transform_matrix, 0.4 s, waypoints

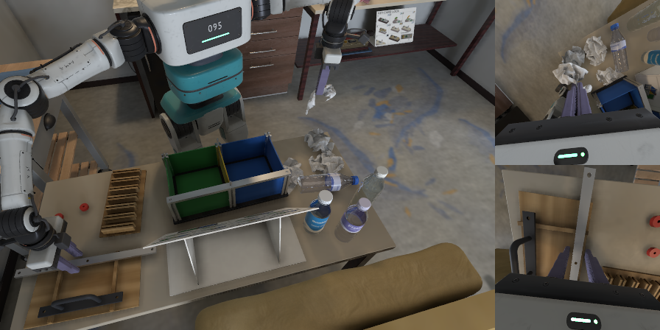R 375 -662 798, 0 0 -100, -91 42 0, 38. L 398 251 1038, 0 -1 -100, 76 -65 0, 2. Base. Camera 892 -409 1616, -50 36 -79, 58 82 1
right matrix: -0.420 -0.908 -0.001 0.375 -0.908 0.420 -0.003 -0.662 0.003 -0.001 -1.000 0.798; gripper: 0.038
left matrix: 0.650 0.760 -0.002 0.398 0.760 -0.650 -0.009 0.251 -0.008 0.005 -1.000 1.038; gripper: 0.002
base: 0.000 0.000 0.000

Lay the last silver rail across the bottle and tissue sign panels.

right matrix: -0.419 -0.908 0.000 0.375 -0.908 0.419 -0.002 -0.662 0.002 -0.001 -1.000 0.787; gripper: 0.000
left matrix: 0.650 0.760 -0.002 0.398 0.760 -0.650 -0.008 0.251 -0.008 0.004 -1.000 1.038; gripper: 0.000
